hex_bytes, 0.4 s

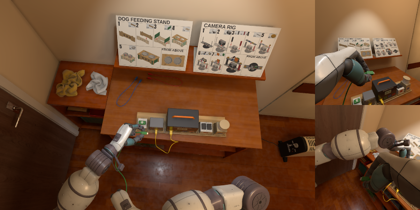R -166 992 -65, -25 97 -6, -46 -6 89, 4, tips 22 39 153, 24 72 155, 9 56 79. L -73 982 250, 63 73 25, -9 40 -91, 0, tips 22 -45 152, 24 -73 154, 9 -56 78. Base. Camera 2181, 1 93 38, 100 -1 0

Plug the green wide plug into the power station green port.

800800800800800800FFF800800800800800800800800800800800800800800800FFF80080080080080080080080080051C6AF887
